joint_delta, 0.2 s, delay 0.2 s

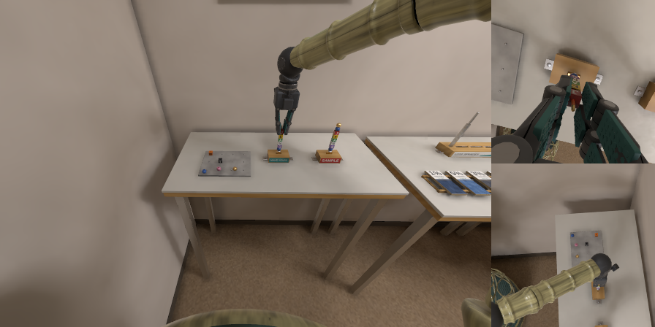R joints 141 17 31 89 -34 -66 32, 799 -124 153, 0 1 -100, 2 -100 -1, 15. Torso joints 537. Camera 136 2 497, 78 2 -62, 3 -100 0

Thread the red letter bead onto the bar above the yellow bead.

R502500499503498506502514
